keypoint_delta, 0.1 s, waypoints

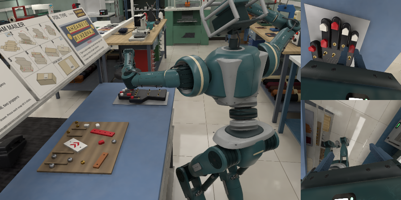R 510 324 1478, 0 100 0, 90 0 44, 110. L -148 581 1458, 0 100 -1, 15 1 99, 20. Base. Camera 646, -2 43 90, 100 5 0

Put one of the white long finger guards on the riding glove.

R499499500 L486490463513499514484499487 B500500500
